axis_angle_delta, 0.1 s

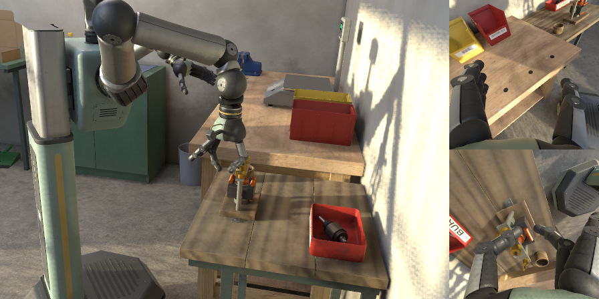R 239 -576 139, 0 -1 -100, -49 87 -1, 18, tips 0 -12 141, 23 103 129, 0 24 146, -23 103 129. L 495 79 204, 29 -83 -48, -95 -19 -24, 126, tips 0 76 145, 23 -74 147, 0 -74 147, -23 -74 147. Camera -354 -1507 621, 49 79 -36, 86 -51 5

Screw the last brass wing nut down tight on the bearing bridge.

right position: -0.2 -1.5 0.2; rotation: 0.67 -0.74 -0.04 0.2; gripper: 5.0; thumb: 0.0 -2.4 0.4; index: 0.0 0.0 0.0; middle: 0.0 1.1 0.0; ring: 0.0 0.0 0.0
left position: -0.1 -0.2 0.1; rotation: 0.64 -0.70 -0.32 0.1
